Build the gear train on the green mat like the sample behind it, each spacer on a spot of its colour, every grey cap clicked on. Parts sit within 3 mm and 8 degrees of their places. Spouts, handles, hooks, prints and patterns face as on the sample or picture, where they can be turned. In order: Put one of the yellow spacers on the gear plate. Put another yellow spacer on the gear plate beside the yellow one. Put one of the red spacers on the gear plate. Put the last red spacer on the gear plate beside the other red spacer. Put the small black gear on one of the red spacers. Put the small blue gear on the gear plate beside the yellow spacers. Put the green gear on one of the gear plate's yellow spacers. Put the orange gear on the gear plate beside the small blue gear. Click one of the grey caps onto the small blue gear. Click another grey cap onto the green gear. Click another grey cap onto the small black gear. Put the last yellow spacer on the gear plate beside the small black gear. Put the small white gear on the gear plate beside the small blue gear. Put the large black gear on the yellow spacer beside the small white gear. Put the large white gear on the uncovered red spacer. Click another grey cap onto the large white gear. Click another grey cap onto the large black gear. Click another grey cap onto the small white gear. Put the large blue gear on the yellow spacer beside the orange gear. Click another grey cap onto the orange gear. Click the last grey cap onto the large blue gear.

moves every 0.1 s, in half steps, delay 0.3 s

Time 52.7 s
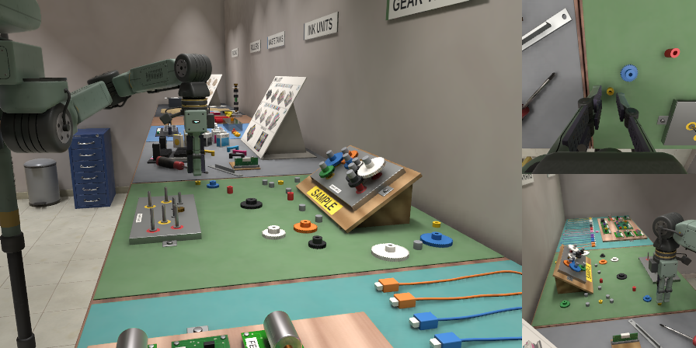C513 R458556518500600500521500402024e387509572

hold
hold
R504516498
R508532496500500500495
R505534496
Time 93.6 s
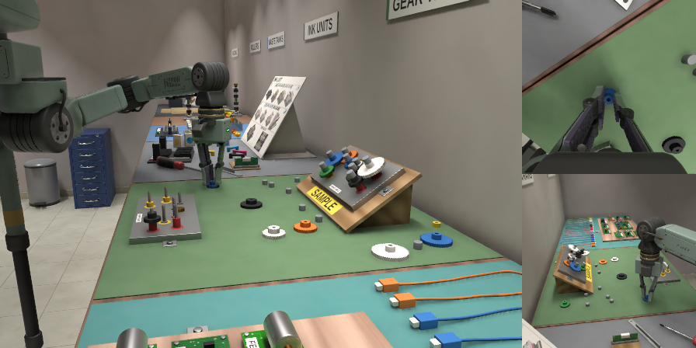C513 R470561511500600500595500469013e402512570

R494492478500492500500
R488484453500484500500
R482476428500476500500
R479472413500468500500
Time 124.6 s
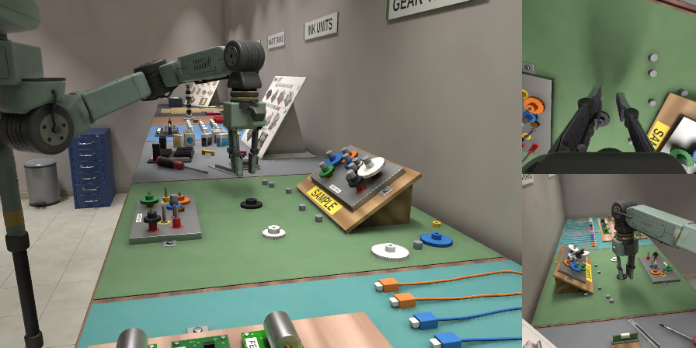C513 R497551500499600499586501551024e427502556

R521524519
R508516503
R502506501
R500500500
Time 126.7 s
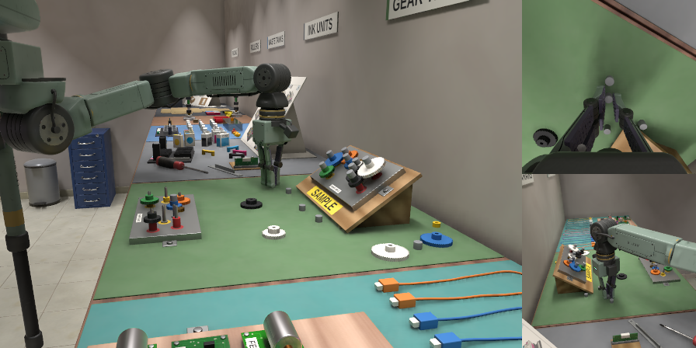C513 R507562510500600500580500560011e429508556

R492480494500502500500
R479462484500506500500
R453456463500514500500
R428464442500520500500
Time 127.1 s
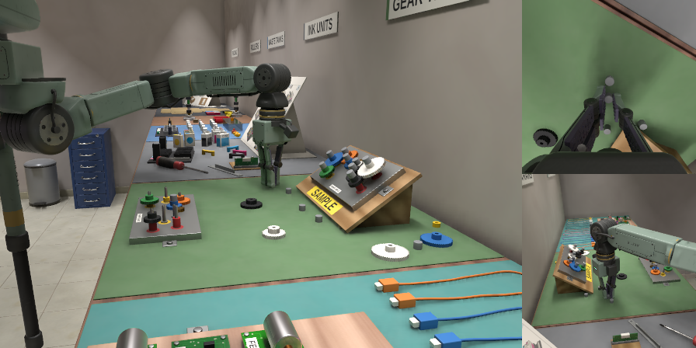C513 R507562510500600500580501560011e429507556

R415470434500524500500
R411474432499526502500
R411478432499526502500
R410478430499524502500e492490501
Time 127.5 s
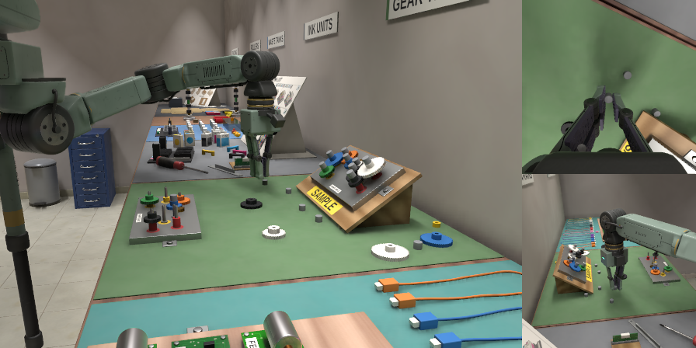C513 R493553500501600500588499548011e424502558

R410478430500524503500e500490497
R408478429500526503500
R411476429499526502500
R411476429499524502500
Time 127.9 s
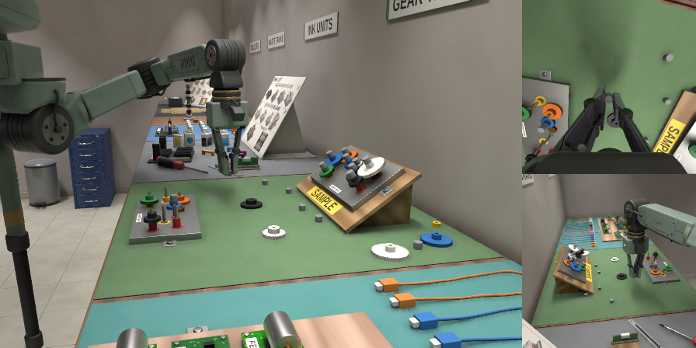C513 R474548486501600500595499532011e422500559

R411478429498524503500
R414480431498524503500
R425492440499520502500
R440506454499516502500
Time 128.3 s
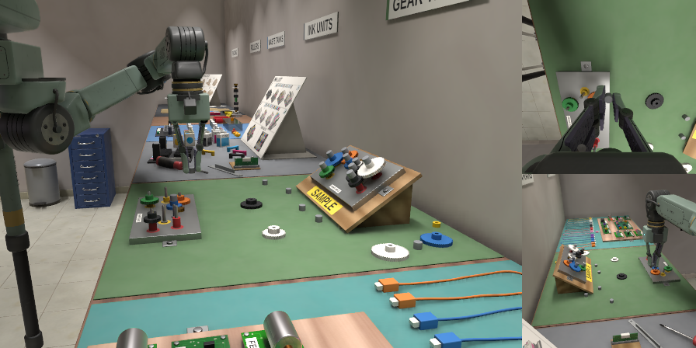C513 R455543472501600500599499514011e424495555

R467516474
R489518489
hold
hold
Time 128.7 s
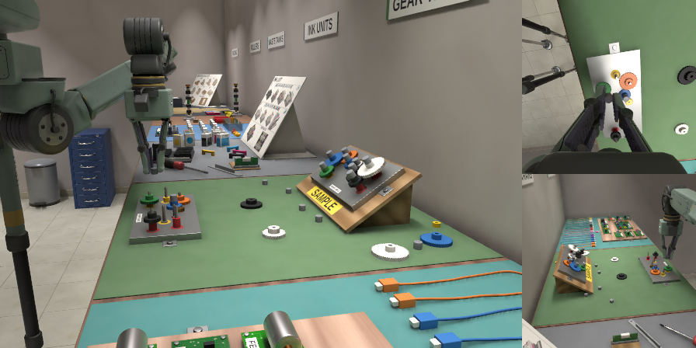C513 R443543462500600500600500503011e428492551

R500500500
hold
hold
hold
hold
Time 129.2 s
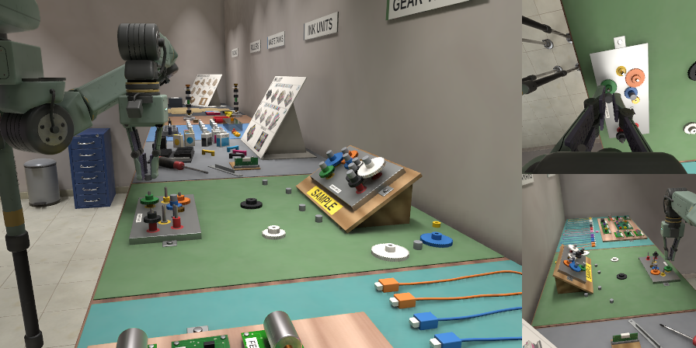C513 R443545462500600499600500503011e429493551

R500514500
R500530500
R499538502
R502536501
R500534500
R500534500
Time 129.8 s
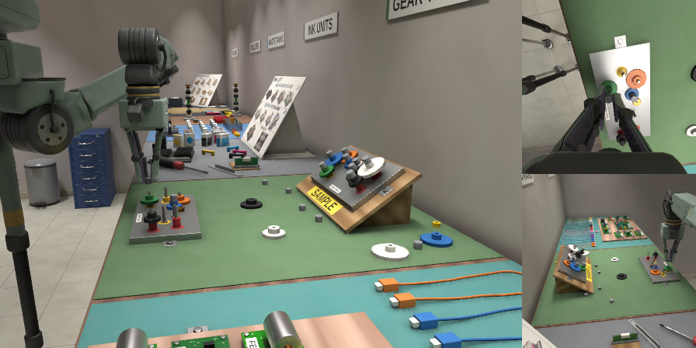C513 R443549462500600500600500503011e429494551

R500528500
R500522500
R500510500
R500502500
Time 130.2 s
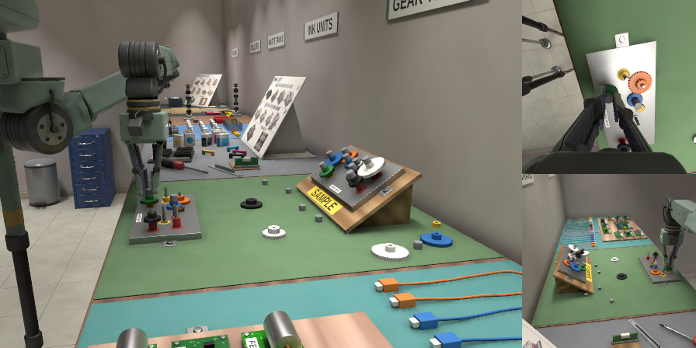C513 R443554462500600499600500503012e430496552

R500500500
hold
hold
R500498500
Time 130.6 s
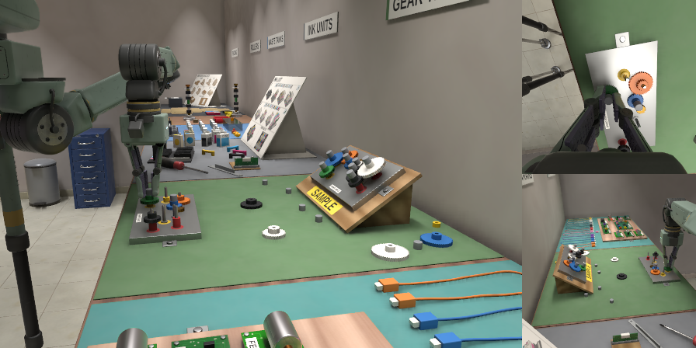C513 R443554462500600500600500503011e430496552

hold
hold
R500498500500500500510
R500498500500500500508
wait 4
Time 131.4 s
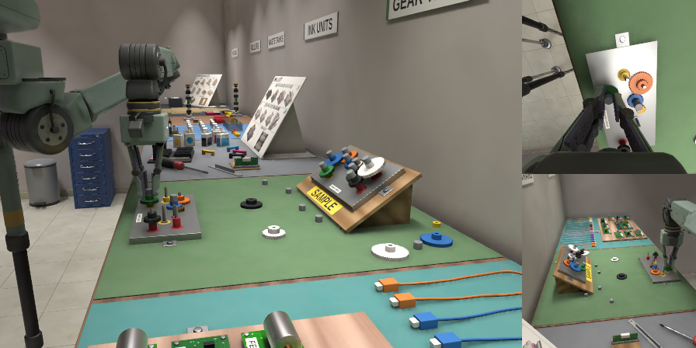C513 R443554462500600499600500503019e430496552

R506476505500500500528
R517458511
R548460532
R579480551
R598492563
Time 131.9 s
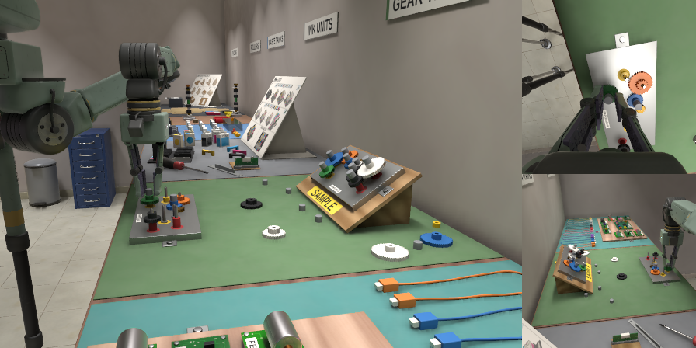C513 R444551462500600499600500503021e429495552

R601498565
R601500565
R601502565501498498500
R601502565498498499500
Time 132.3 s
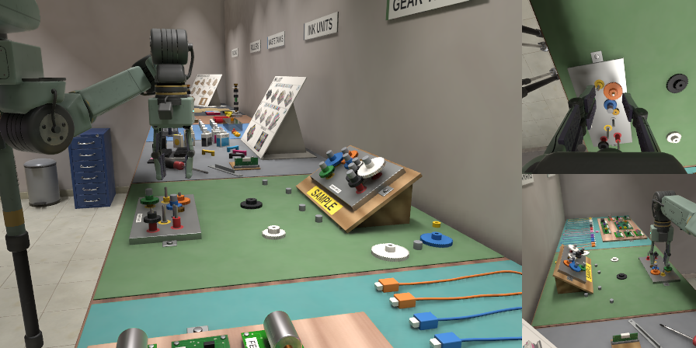C513 R463546474499600499600501503047e426500556

R599502564496500499500
R599502564493500499500
R602502564490500500500
R601502563490500500500
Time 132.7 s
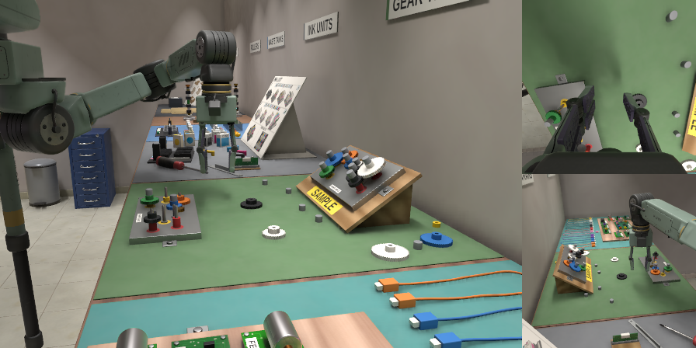C513 R484547488499600497600501504047e427504557

R602502564491500498500
R602502564493498499500
R598506560493498499500
R588522553491500498500
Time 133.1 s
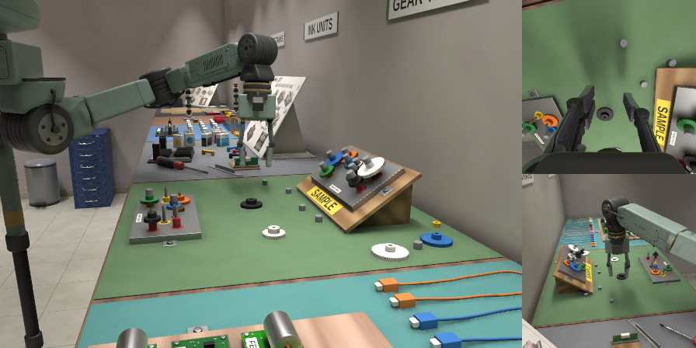C513 R505547501497599489600503504047e432509554

R568538543491500498500
R542542525
R517536508
R503520500
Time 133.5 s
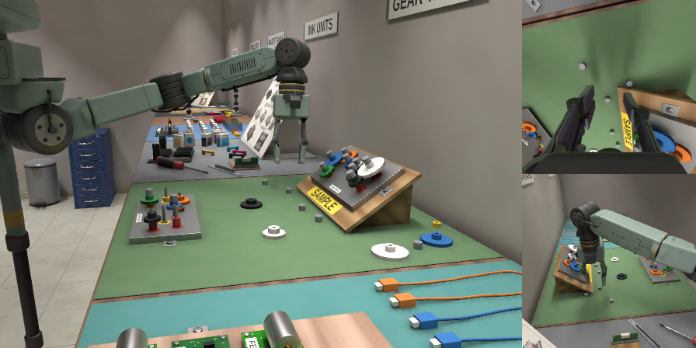C513 R521550511497599483600504504047e441512548

hold
hold
hold
hold
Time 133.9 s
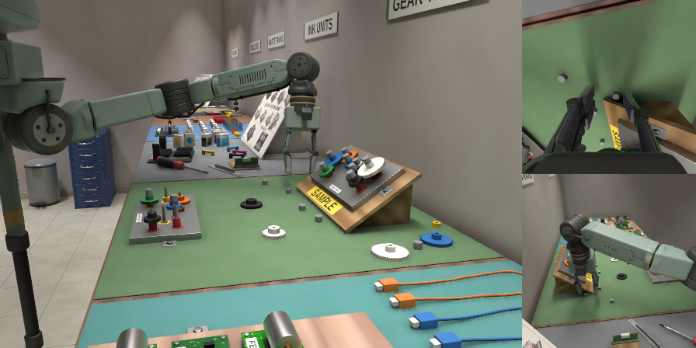C513 R524556513497598482600504504047e441515548

R501514493
R501526488
R500532487
R499526492
R496518495
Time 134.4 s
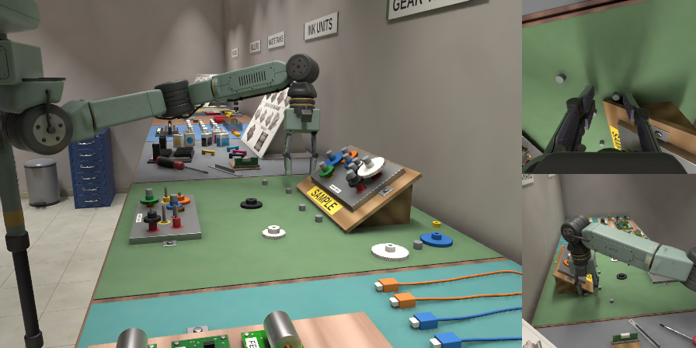C513 R525559511497598482600504504047e441516548

R492508497
R484502498
R476500499500500500489
R472500496508500499500
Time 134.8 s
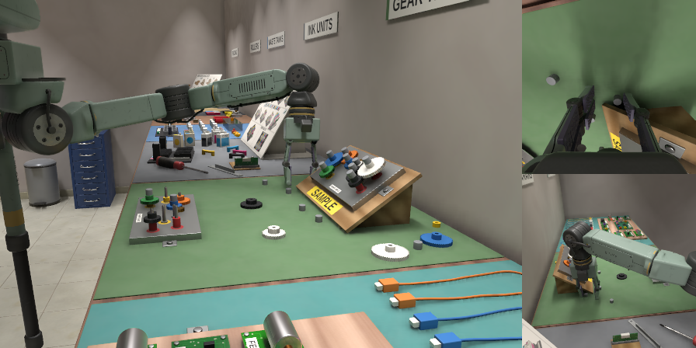C513 R524562510497598482600504505047e441518549

R472500496514500498478
R474500495518500499500
R472502496518500499487
R472502496517500498500
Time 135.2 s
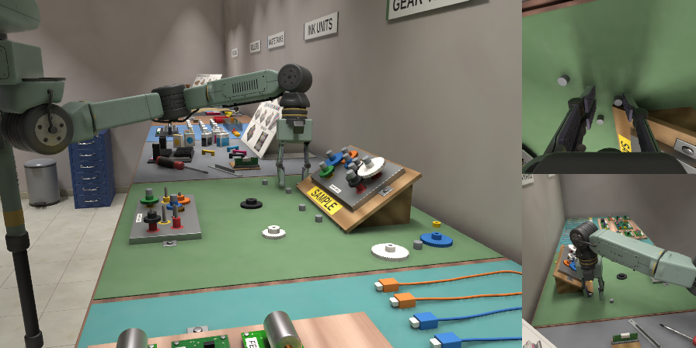C513 R518562510499599489600502505033e437517552

R477500497511500499500
R489500494
R502500491
R505500494
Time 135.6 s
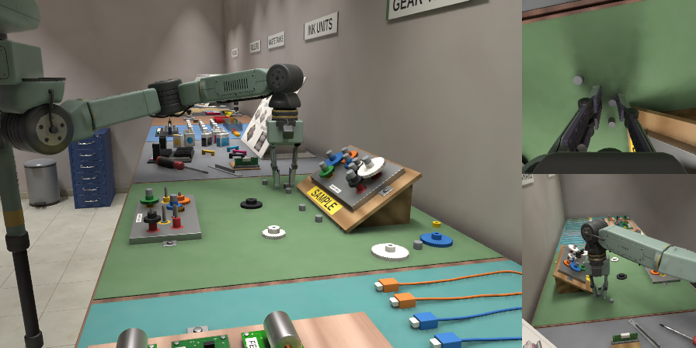C513 R513563509500600499600500505024e435513553

hold
hold
hold
R504500498500500500495
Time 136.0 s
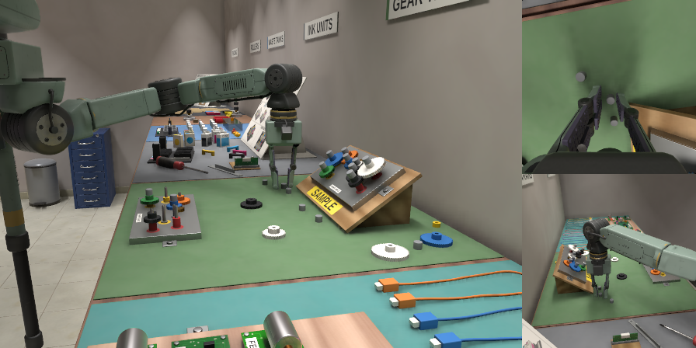C513 R513563508500600499600500505024e435513553

R508500496500500500476
hold
hold
hold
hold
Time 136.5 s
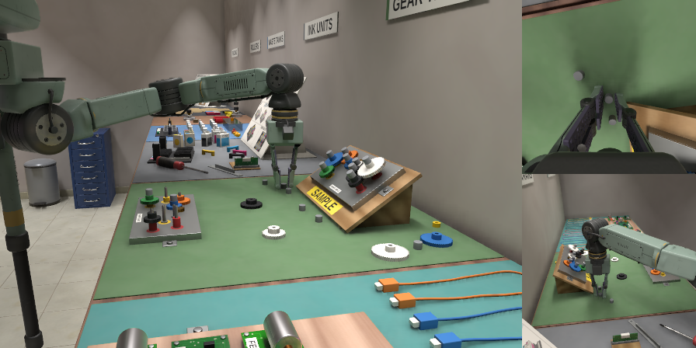C513 R514563507500600499600500505012e436513552

hold
hold
hold
R493480492500504500500
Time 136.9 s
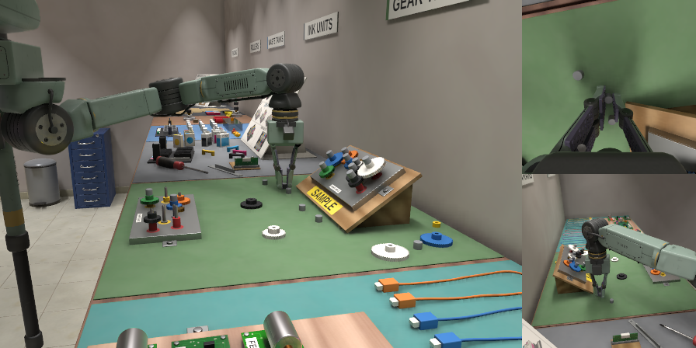C513 R514563508500600499600500505011e436513552

R483462479500512500500
R467458457501524498500
R452468435500534500500
R445478424500538500500
R443482423500538500500e501476493
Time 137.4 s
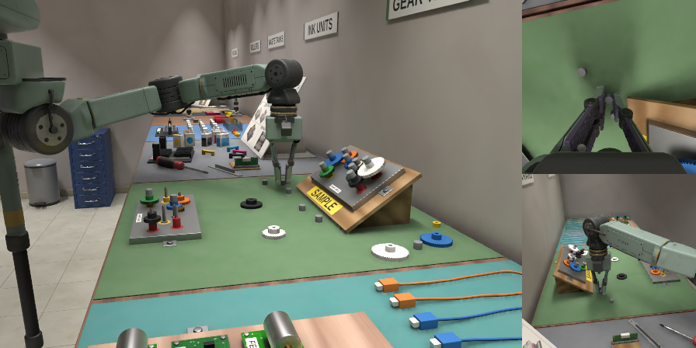C513 R512557505500600499600500499011e436510552

R442482422499540502500e501464488
R442482425500540503500e505470486
R443482423499540502500
R442482422499540502500
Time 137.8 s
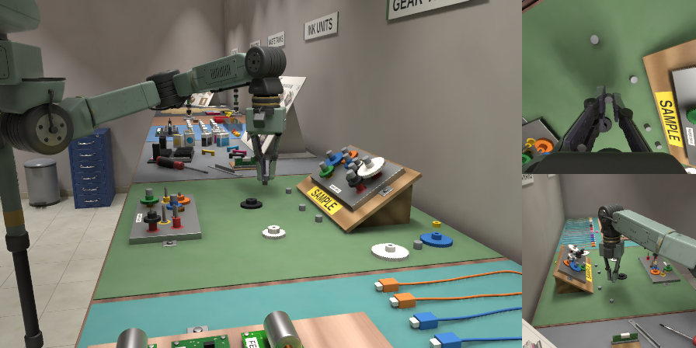C513 R498552487501600500595499469011e435505551

R440482421499538502500
R442482422499538502500
R442482422499540502500
R443484423500540500500
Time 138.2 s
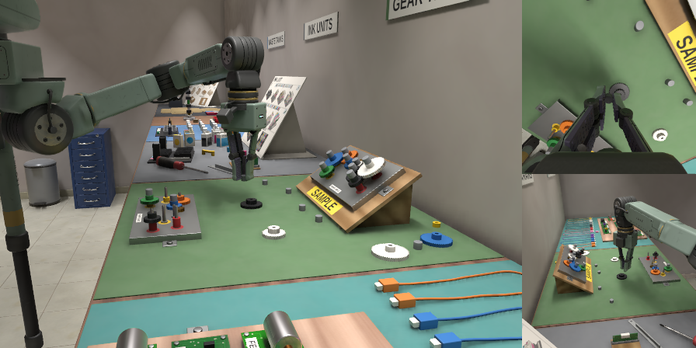C513 R488549473500600500584500446011e439502547

R442484422500540500500
R443482423499538502500
R442482422499540502500
R443482423499538502500
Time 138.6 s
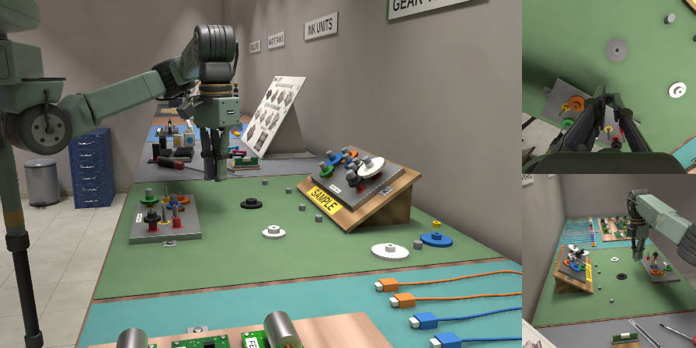C513 R475545457501600500565500424011e445500539

R442482422500540500500
R443484423500538500500
R450498434499530502500
R459510445499524502500
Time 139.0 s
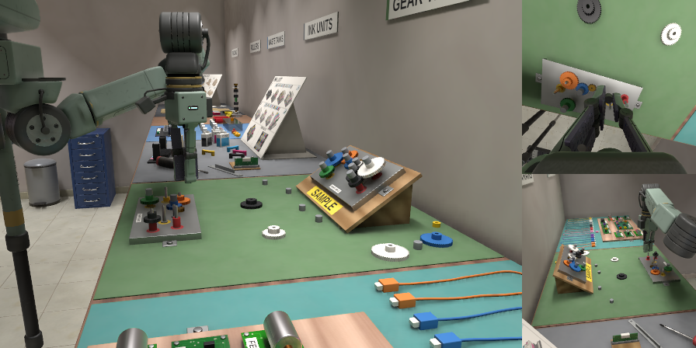C513 R463541441500600500541500409011e452497527

R478516470499514502500
R491518488
hold
hold
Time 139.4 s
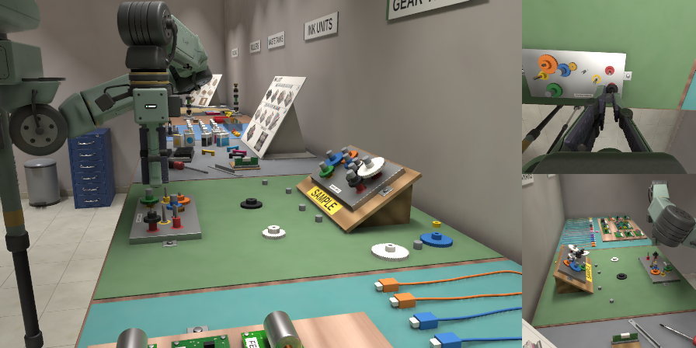C513 R453542428500600500520500402011e457496517

hold
hold
hold
hold
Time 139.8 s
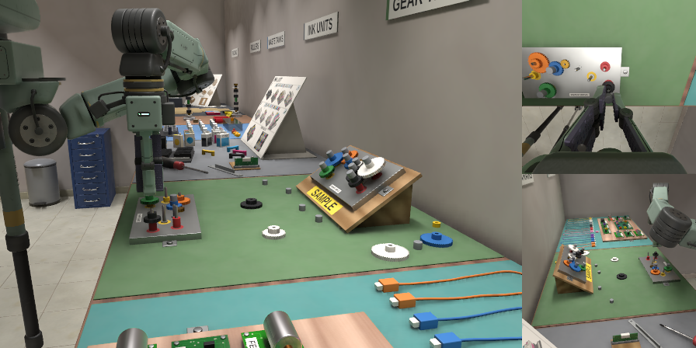C513 R453543428499600500520500402011e457497517

hold
R500516500
R502530501
R502538501
R500536500
R498536499
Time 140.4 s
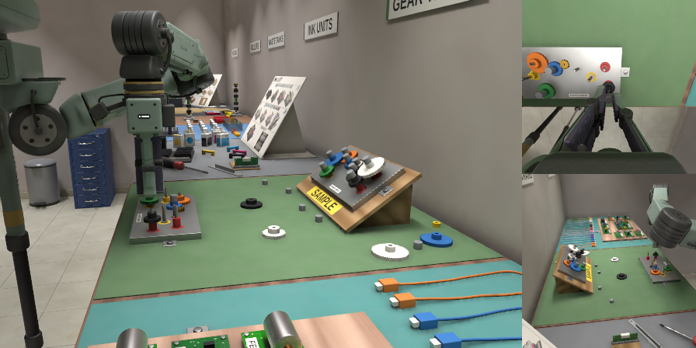C513 R453546428499600500520500402011e458498517

R500532500
R500526500
R500524500500500500500
R500510500
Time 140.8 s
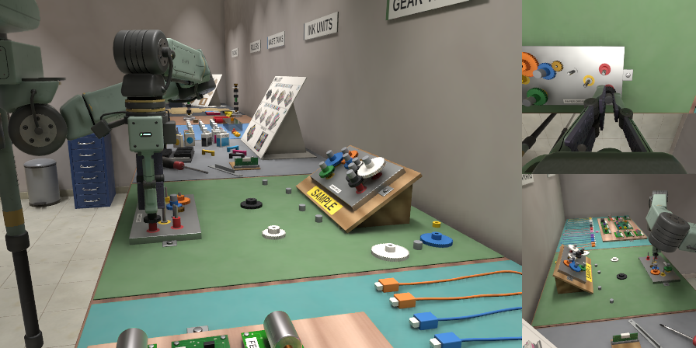C513 R453552428500600500521500402011e458501518

R500502500
hold
R500500500
hold
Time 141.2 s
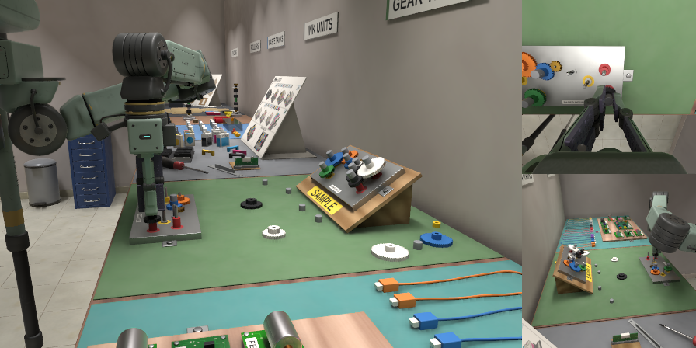C513 R453552428500600500521500402011e458501518

hold
hold
R500498500
hold
hold
R500498500500500500510
R500498500500500500508
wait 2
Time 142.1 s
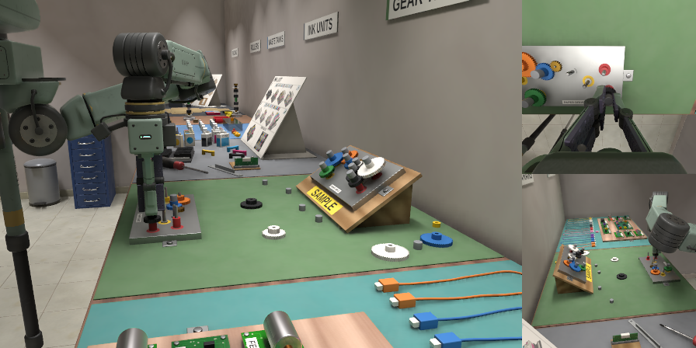C513 R453552428500600499521500402013e458501518

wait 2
R505478504500500500523
R515458514
R542462537
R569484561
